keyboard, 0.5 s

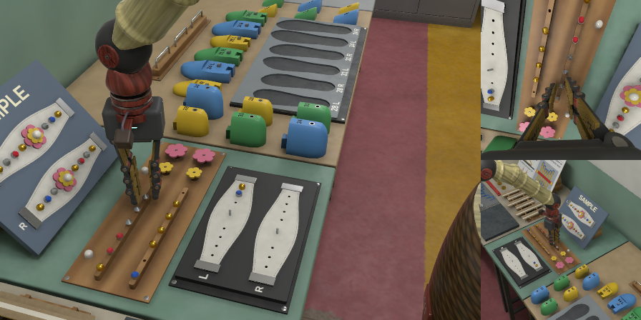R -172 611 698, 0 100 -1, -100 0 -3, 21. Camera 651, 0 62 79, 100 0 0

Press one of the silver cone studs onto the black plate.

> f3 x21
